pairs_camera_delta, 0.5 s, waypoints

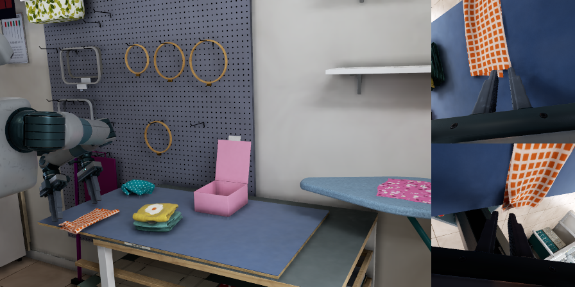R -644 301 1724, 29 85 -44, 76 -49 -43, 20. L -541 255 1924, 33 86 -39, -75 49 45, 20. Base. Camera 657, -4 -98 -20

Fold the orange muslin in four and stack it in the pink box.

R: position x=-5 y=-89 z=-17 rotation rx=+0.1 ry=+0.0 rz=+0.0 | L: position x=-4 y=-88 z=-17 | base forward=+0 left=+0 turn_left=+0.0
